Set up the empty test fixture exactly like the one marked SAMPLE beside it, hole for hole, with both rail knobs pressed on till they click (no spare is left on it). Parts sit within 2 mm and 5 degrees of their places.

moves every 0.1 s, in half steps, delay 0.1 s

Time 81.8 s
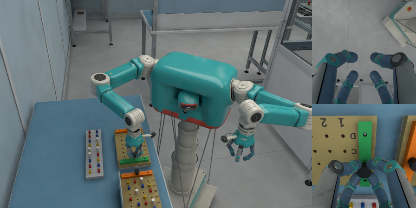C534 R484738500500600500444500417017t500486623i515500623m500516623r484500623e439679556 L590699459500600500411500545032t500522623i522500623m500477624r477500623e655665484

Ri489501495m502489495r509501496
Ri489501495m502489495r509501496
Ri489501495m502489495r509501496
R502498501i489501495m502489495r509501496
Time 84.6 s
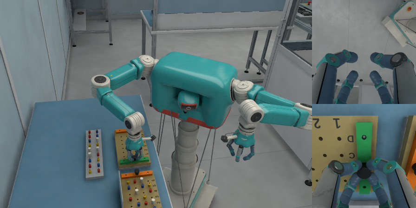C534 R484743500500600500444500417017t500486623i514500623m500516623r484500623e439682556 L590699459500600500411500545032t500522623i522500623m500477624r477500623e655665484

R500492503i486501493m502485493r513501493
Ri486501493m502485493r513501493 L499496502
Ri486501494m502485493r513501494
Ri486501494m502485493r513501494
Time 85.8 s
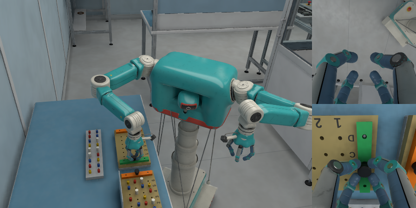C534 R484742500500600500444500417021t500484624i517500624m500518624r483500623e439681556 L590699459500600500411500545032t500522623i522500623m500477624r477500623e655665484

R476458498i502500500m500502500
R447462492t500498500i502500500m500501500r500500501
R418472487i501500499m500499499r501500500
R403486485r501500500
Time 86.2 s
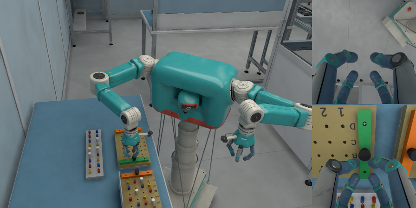C534 R478735499500600500444500417024t500482624i518500624m500519624r481500623e437678558 L590699459500600500411500545032t500522623i522500623m500477624r477500623e655665484

R396496485m500499500e478496523
R395498483e482498522
R402504484498500499500i499500500e487502515 L502496501
R411516486
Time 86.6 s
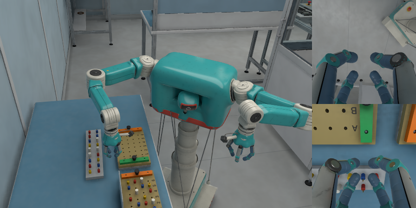C534 R459734496500600500444500417023t500482624i518500623m500518623r482500623e432677563 L590699459500600500411500545032t500522623i522500623m500477624r477500623e655666484

R437528492
R467532496
R487520497
R497506500
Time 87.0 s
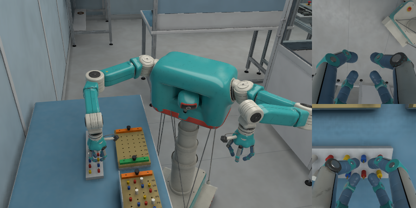C534 R443739493501600500444501417023t500482624i518500623m500518623r482500623e431680564 L590699459500600500411500545032t500522623i522500623m500477624r477500623e655665484

hold
hold
R500514503
R500528503
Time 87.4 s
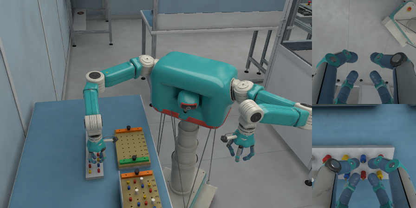C534 R442741493501600500444500417023t500482624i517500623m500518623r482500623e431681564 L590699459500600500411500545032t500522623i522500623m500477624r477500623e655665484

R500532503
R502526501
R502518501
R500510503
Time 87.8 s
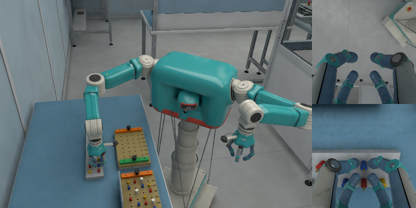C534 R441747493501600500444500417023t500482624i517500623m500518623r482500623e432684564 L590699459500600500411500545032t500522623i522500623m500477624r477500623e655665484

R500504503
hold
hold
Rt500506500i495500500m500495500r505500500
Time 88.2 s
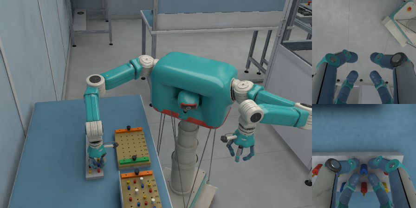C534 R442750493501600500444500417023t500482624i517500623m500518623r482500623e432686564 L590699459500600500411500545032t500522623i522500623m500477624r477500623e655665484

hold
Rt500506500i495500500m500494500r505500500
Rt500506500i495500500m500494500r506500500
Rt500506500i495500500m500494500r506500500
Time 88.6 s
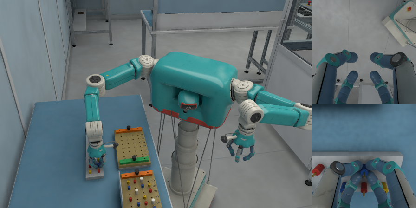C534 R442750493501600500444500417013t500487624i513500623m500514624r486500623e432686564 L590699459500600500411500545032t500522623i522500623m500477624r477500623e655665484

Rt500501500i495500500r506500500
Rt500504498i496500498m500495498r504500498
Rt500506496i494500496m500493496r506500496
hold
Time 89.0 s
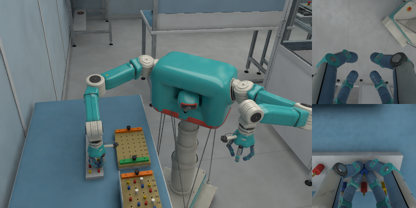C534 R442750493501600500444500417009t500489625i511500624m500511625r489500625e432685564 L590699459500600500411500545032t500522623i522500623m500477624r477500623e655665484

Rt500505497
hold
R500486500
R500470500
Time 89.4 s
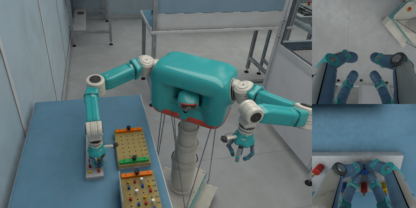C534 R442750493501600500444500417008t500490624i511500623m500511624r489500623e432685564 L590699459500600500411500545032t500522623i522500623m500477624r477500623e655665484

R513456506
R539450516
R565458525
R584476533e495482506
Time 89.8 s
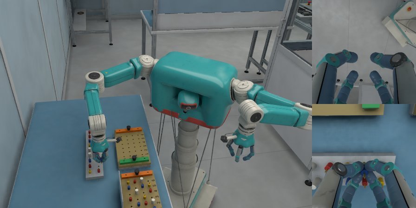C534 R447741495501600499444500417008t500490624i511500623m500511624r489500623e431682565 L590699459500600500411500545032t500522623i522500623m500477624r477500623e655665484

R594490536e500486500
R598494539
R599496537
R597496536500500500500
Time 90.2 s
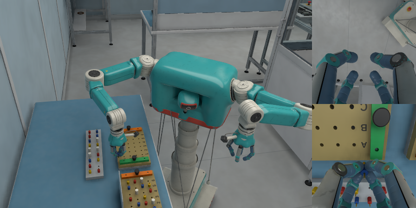C534 R465740501501600499444500417008t500490624i511500623m500511624r489500623e430679565 L590699459500600500411500545032t500522623i522500623m500477624r477500623e655665484

R593496535
R589496534
R574500530
R555502522
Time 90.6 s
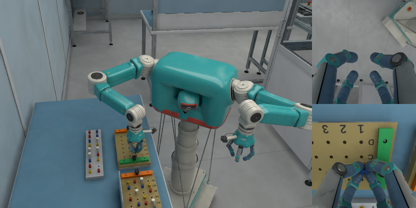C534 R487740509500600499444500417008t500490624i511500623m500511624r489500623e434679561 L590699459500600500411500545032t500522623i522500623m500477624r477500623e655665484

R533502514
R513500506
hold
hold
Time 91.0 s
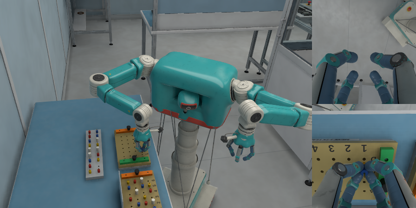C534 R493741512500600499444500417008t500490624i511500623m500511624r489500623e437680558 L590699459500600500411500545032t500522623i522500623m500477624r477500623e655665484

hold
R502502501
R502508501
R500512503
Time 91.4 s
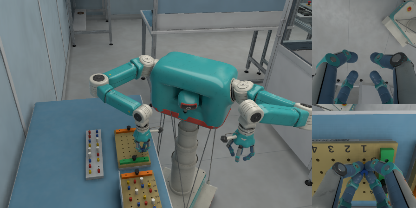C534 R493741512501600500444500417008t500490624i511500623m500511624r489500623e437681558 L590699459500600500411500545032t500522623i522500623m500477624r477500623e655665484

R500512503
R502512501
R500512500
R499510502
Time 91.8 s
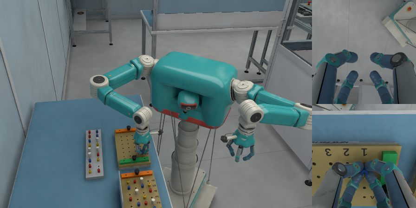C534 R493745512501600500444500417008t500490624i511500623m500511624r489500623e437683558 L590699459500600500411500545032t500522623i522500623m500477624r477500623e655665484

R500506503
R502502501
hold
Rt500504498m501493496
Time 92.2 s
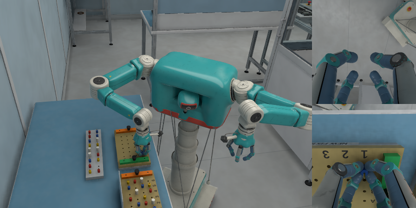C534 R493747512501600500444500417008t500490624i511500623m500511624r489500623e437684558 L590699459500600500411500545032t500522623i522500623m500477624r477500623e655665484

hold
Rt500503499i496500498m500494497r504500498
Rt500501499i499500499m500498499r501500499
R499498502t500499500i501500500m500501500r499500500
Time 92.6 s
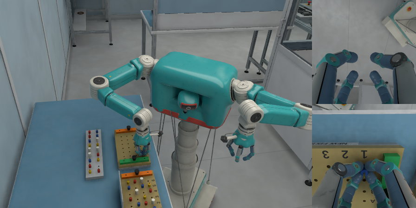C534 R493747512501600500444500417008t500490624i511500623m500511623r489500623e437684558 L590699459500600500411500545032t500522623i522500623m500477624r477500623e655665484

Rt500498500i502500500m500502500r498500500
R502492501t500497500i503500500m500503500r497500500
R502478501t500496500i504500500m500505500r496500500
R497464500t500495500i505500500m500506500r494500500e495474503
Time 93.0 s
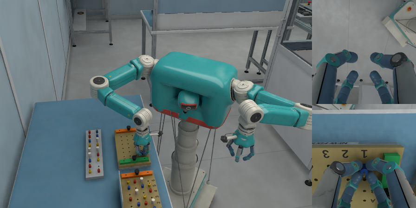C534 R493746512501600500444500417013t500487624i514500623m500514624r487500623e437684558 L590699459500600500411500545032t500522623i522500623m500477624r477500623e655665484

R474458497m500504500r496500500
R448458491t500498499i502500500
R421470486
R405486484
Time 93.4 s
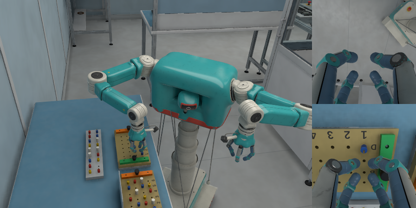C534 R485738510501600499444500417022t500483623i518500623m500518624r483500623e434679561 L590699459500600500411500545032t500522623i522500623m500477624r477500623e655666484

R400494483
R399496481
R400498483
R400498483
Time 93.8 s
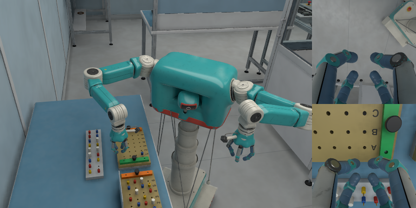C534 R466738506501600500444500417022t500482623i518500623m500518624r482500623e428678569 L590699459500600500411500545032t500522623i522500623m500477624r477500623e655666484

R407500483
R417502484e494500511
R436508489e497502503
R458512494e499506502
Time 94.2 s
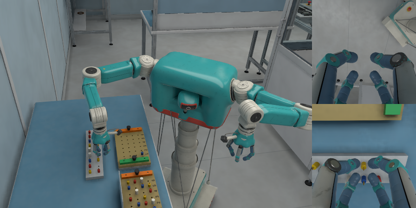C534 R443739502501600500444500417022t500482623i518500623m500518624r482500623e426679573 L590699459500600500411500545032t500522623i522500623m500477624r477500623e655665484

R481510498e500508500
Re501500498
hold
hold
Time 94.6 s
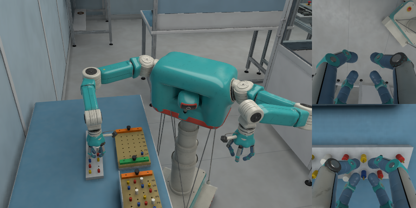C534 R440741501501600500444500417022t500482623i518500623m500518624r482500623e425680573 L590699459500600500411500545032t500522623i522500623m500477624r477500623e655665484

hold
hold
R502512501
R502528504
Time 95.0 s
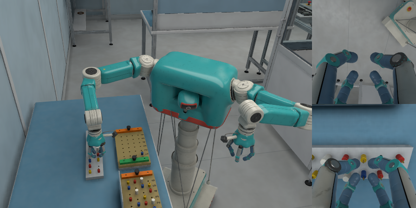C534 R440741501500600499444500417022t500482623i518500623m500518624r482500623e426679573 L590699459500600500411500545032t500522623i522500623m500477624r477500623e655665484

R502534504
R502528501
R502520501
R502510501
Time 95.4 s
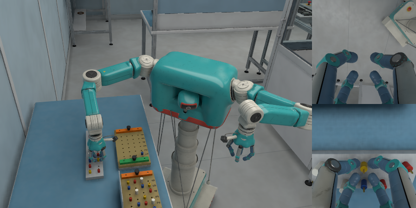C534 R440748502501600500444500417022t500482623i518500623m500518624r482500623e426683572 L590699459500600500411500545032t500522623i522500623m500477624r477500623e655665484

hold
R499498502
Rt500504500i496500500m500495499r505500499
Ri495500500m500494500r506500500
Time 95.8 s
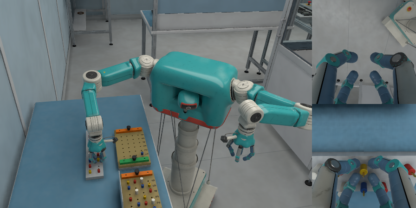C534 R440750502500600499444500417022t500483623i518500623m500518624r482500623e426684572 L590699459500600500411500545032t500522623i522500623m500477624r477500623e655665484

Rt500505500i495500500m500494500
Rt500505500i495500500m500495500r505500500
Rt500505500i495500500m500494500r506500500
Rt500505500i494500500m500494500r506500500
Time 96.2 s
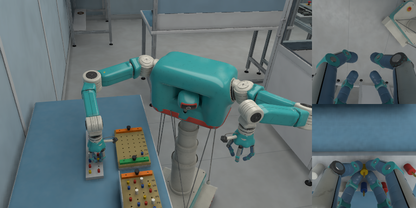C534 R440750502501600499444500417010t500488623i512500624m500512624r488500624e426684572 L590699459500600500411500545032t500522623i522500623m500477624r477500623e655665484

R502496501t500502499i496500498m500496498r504500498
Rt500503497i494500496m500494495r506500495
hold
Rm500494497r505500497
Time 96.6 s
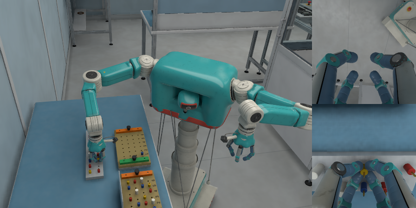C534 R440750502501600499444500417008t500489623i511500623m500511623r490500623e426684572 L590699459500600500411500545032t500522623i522500623m500477624r477500623e655665484

Rm500495498
hold
hold
R502480501
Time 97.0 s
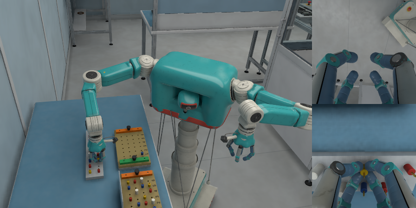C534 R440750502501600499444500417008t500489623i511500623m500511623r489500623e426684572 L590699459500600500411500545032t500522623i522500623m500477624r477500623e655665484

R503464503
R521454507500498500500
R545452508500494500500
R568464512500490500500
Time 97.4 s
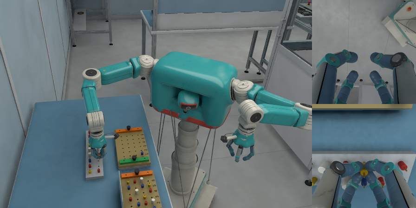C534 R443743502501600499445500416008t500489623i511500623m500511623r489500623e425681573 L590699459500600500411500545032t500522623i522500623m500477624r477500623e655665484

R585480516500490500500
R594490521500490500500e511494483
R594494521500490500500e514490480
R588496518501490498500
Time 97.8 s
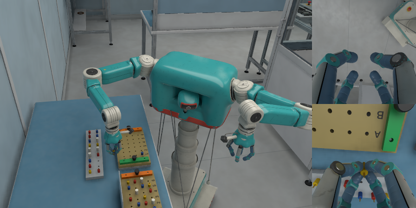C534 R461739506500600499452499412008t500489623i511500623m500511623r489500623e427679570 L590699459500600500411500545032t500522623i522500623m500477624r477500623e655665484

R580500516501490498500
R561500511
R542502509500496500500
R522500505
